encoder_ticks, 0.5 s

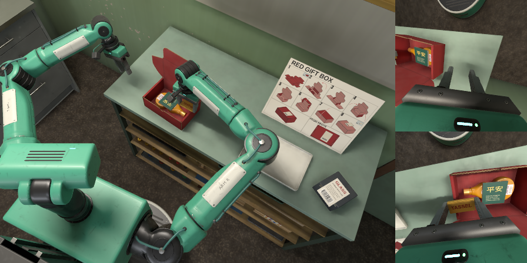R joints 108 24 -100 91 106 -88 72, 604 -70 105, -1 -1 -100, 13 99 -1, 64. L joints 92 47 -77 85 108 -95 30, 640 249 124, -7 -33 -94, 20 92 -34, 40. Torso joints 458. Base. Camera 32 -320 1060, 44 15 -88, 41 -91 5
3273,2322,908,3082,3253,1049,2873,64,3093,2578,1170,3018,3275,971,2386,40,458,0,0,2048

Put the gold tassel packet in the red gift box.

3253,2161,915,2923,3257,1053,2932,63,3093,2578,1170,3019,3275,972,2387,40,458,0,0,2048
